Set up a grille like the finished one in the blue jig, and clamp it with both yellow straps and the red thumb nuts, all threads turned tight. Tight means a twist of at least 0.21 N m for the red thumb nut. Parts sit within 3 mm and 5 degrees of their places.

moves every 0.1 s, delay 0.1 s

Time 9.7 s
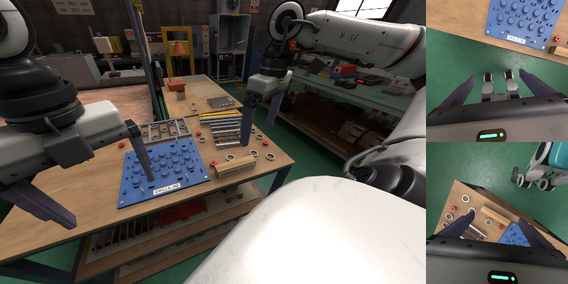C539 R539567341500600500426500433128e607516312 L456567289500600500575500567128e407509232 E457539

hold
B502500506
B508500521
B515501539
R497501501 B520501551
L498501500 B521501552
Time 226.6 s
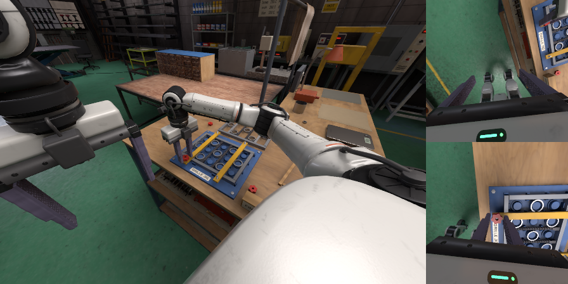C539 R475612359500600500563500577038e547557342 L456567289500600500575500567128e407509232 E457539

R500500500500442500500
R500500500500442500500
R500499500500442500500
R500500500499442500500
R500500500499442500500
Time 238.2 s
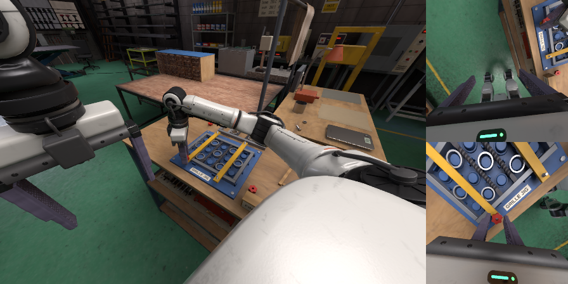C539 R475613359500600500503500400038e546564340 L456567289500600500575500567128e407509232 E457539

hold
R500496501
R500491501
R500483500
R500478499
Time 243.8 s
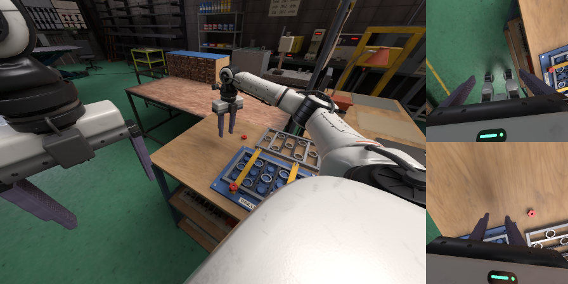C539 R523603390500600500583500556046e575549339 L456567289500600500575500567128e407509232 E457539

R530500521500452500500
R530500522500452500500
R532501523501454500500
R535506525501461500500
R537513525500470499500
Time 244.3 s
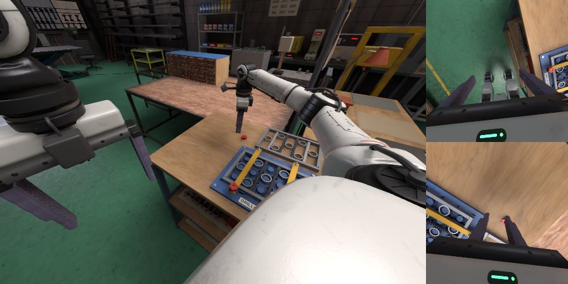C539 R540604402499600500510500599046e578547338 L456567289500600500575500567128e407509232 E457539

R525518517500482499500
R511519509
R503514503
R500507500
hold
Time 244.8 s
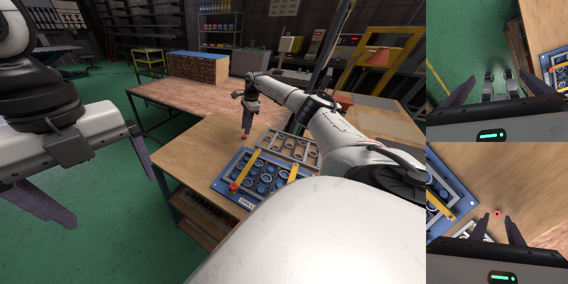C539 R549612408500600500489500599046e576548338 L456567289500600500575500567128e407509232 E457539

hold
hold
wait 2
R500502500500502500500
R500505500500505500500
R500506500500509500500
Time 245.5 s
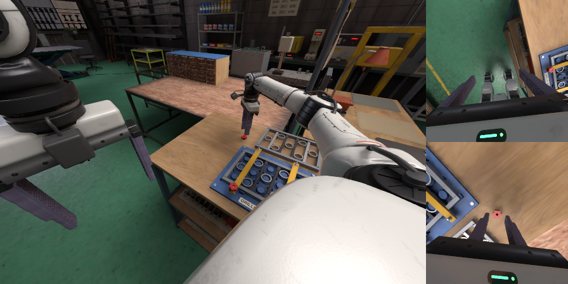C539 R549613408500600500491500600046e577549338 L456567289500600500575500567128e407509233 E457539

R500507500500513500500
R500508500500519500500
R500510501500523500500
R500512501500522500500
R500512500500519500500
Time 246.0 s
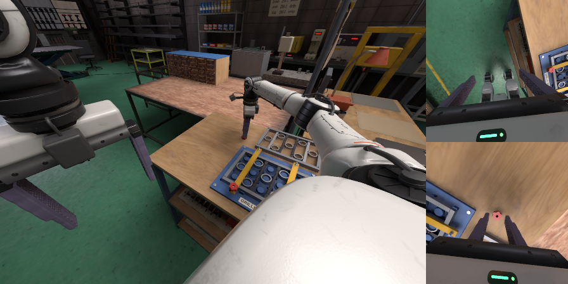C539 R549617408500600500523500597046e576550338 L456567289500600500575500567128e407509233 E457539

R500512500501511500500
R500512500
R501508500500500500500
R500504500
hold
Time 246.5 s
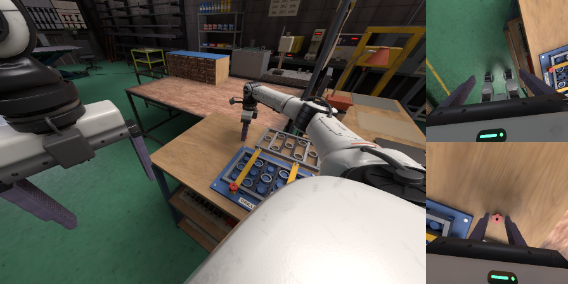C539 R550623408500600500536500593046e576552338 L456567289500600500575500567128e407509232 E457539

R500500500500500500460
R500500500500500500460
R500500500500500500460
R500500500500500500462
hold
